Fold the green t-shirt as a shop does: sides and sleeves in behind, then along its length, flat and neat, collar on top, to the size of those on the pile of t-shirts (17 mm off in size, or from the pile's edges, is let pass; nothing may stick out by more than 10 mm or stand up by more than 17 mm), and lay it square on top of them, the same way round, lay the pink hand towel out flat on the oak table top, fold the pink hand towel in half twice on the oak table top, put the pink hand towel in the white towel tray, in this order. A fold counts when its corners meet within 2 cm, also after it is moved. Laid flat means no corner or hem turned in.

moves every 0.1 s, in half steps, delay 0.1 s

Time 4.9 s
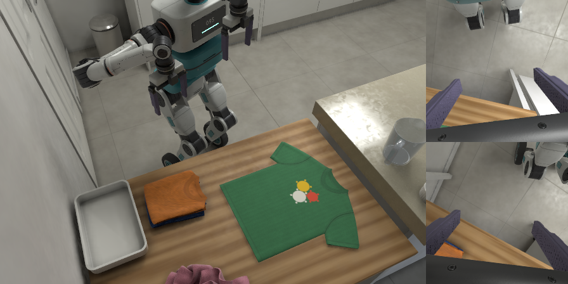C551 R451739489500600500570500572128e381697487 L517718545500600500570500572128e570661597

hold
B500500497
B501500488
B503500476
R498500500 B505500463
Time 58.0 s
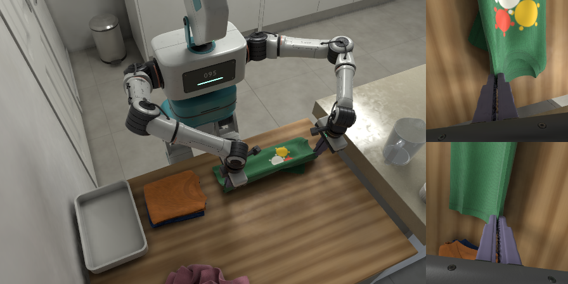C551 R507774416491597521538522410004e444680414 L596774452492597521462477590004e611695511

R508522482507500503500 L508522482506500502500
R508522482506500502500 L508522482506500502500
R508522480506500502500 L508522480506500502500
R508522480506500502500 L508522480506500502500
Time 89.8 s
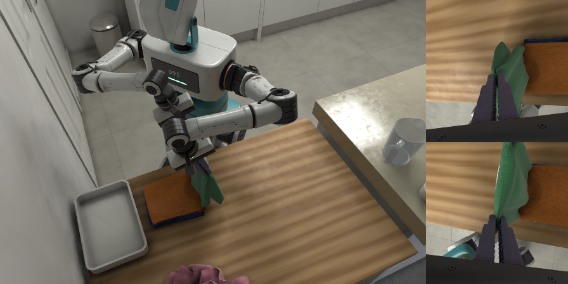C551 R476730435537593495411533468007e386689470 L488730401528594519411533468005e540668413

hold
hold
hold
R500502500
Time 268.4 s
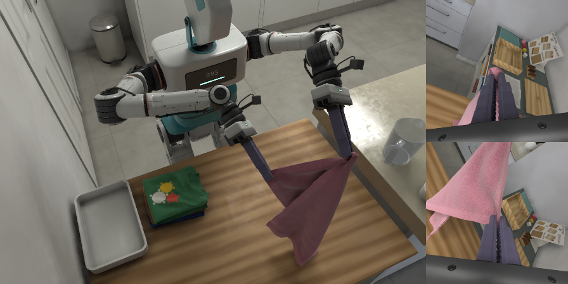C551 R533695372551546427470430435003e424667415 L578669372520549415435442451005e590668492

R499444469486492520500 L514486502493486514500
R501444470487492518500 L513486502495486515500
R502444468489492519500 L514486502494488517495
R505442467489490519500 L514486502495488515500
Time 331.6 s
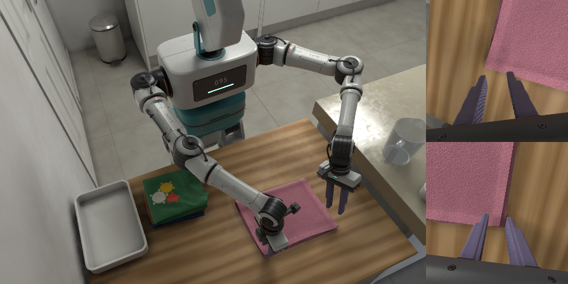C551 R539779357505600501539499408030e475702401 L600773390509595469433529569035e612694482

R499500497
hold
R499500497500500500500
hold
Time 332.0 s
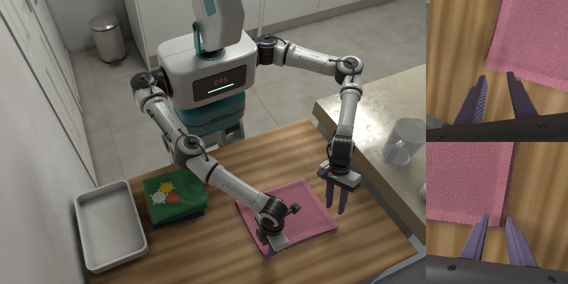C551 R539780357505600501539499408030e476702402 L600773390509595469433529569035e612694482

hold
R499514502501500503497
R499528502
R499536502501500503500
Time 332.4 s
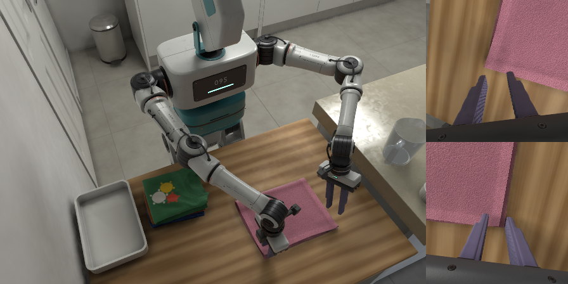C551 R538781357504600501539500408030e477703403 L600773390509595469433529569035e612694482

R498532499501500503494
R499520502
R500508504500500500493
R497504505
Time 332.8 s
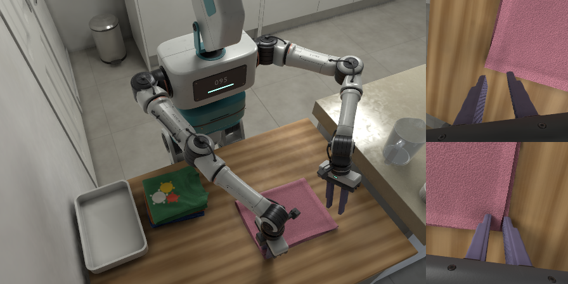C551 R538787357503600502539501408015e482707407 L600773390509595469433529569035e612694482

R497504507500500500495
R496504509
R496504509500500500496
R497506507
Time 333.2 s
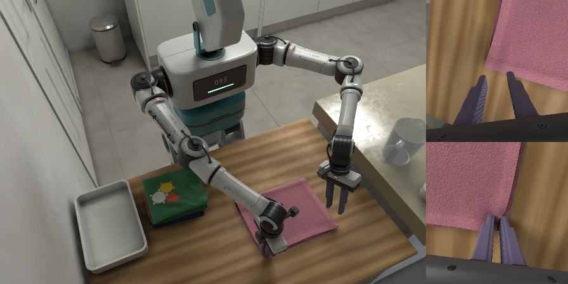C551 R538786359503600501539500408007e478706403 L600773390509595469433529569035e612694482

R496508505
R496506505
hold
hold
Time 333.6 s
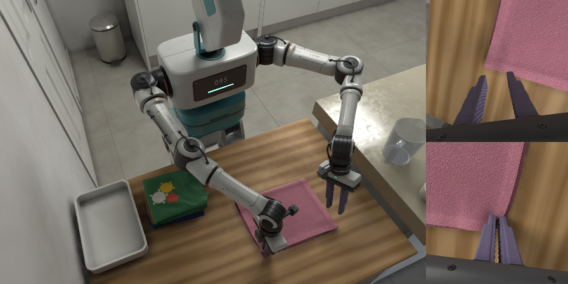C551 R538786359504600501539500408006e475705401 L600773390509595469433529569035e612694482

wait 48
R497504501
R497502501
R500496500
R501492498502500501490
R502488496500500500500
R503486495
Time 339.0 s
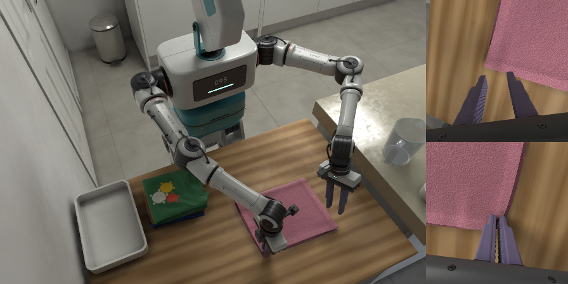C551 R538785359503600502539501408005e476705402 L600773390509595469433529569035e612694482

R503486493496500500500
R505488494495500497500
R503490493
R503494495498500499500
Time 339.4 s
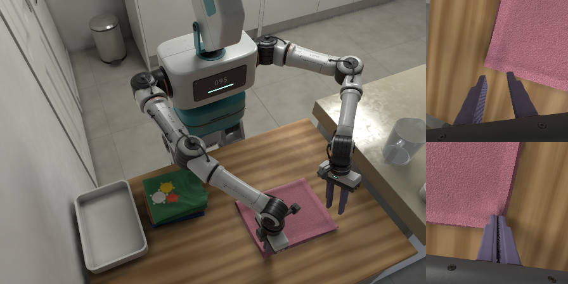C551 R538782358504600499539498408003e475703401 L600773390509595469433529569035e612694482

hold
R500498500
hold
hold
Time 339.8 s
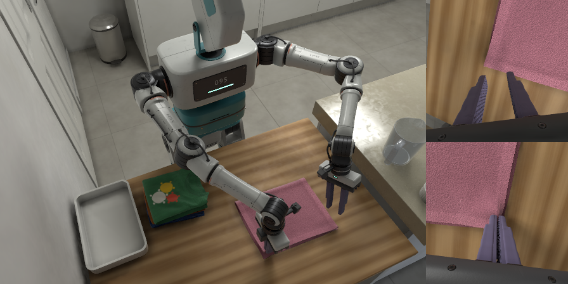C551 R539781357504600499539497408003e476703401 L600773390509595469433529569035e612694482

hold
R503502499498500499500
R504502497496500498500
R505502494496500498500
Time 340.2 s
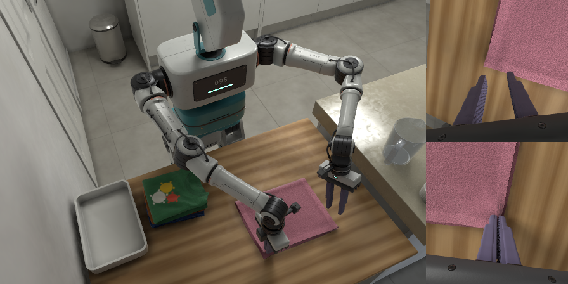C551 R539782357505600498539496408003e475703401 L600773390509595469433529569035e612694482

R506502492495500497500
R505506494
R503508495496500498500
R504510497
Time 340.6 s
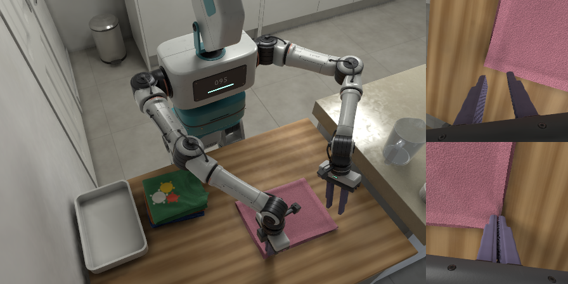C551 R540782356506600495539493408003e475703401 L600773390509595469433529569035e612694482

R502510496498500499500
R502506496
R502504496498500499500
hold
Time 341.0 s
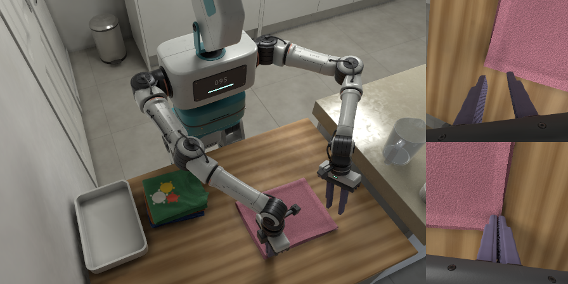C551 R540784355506600494539492408003e475704401 L600773390509595469433529569035e612694482

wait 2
R500502500
R500502500500500500511
R501502498
R503500495500500500523
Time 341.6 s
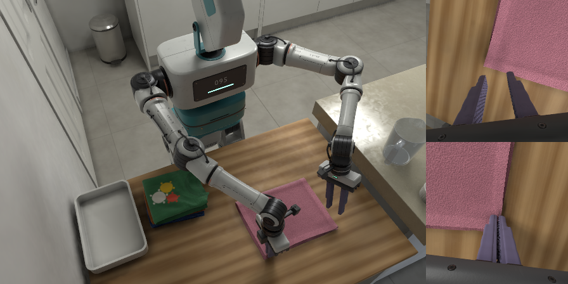C551 R540784355507600494539492408003e475704401 L600773390509595469433529569035e612694482

R503498493
R503494493500500500512
R502488496
R498484499
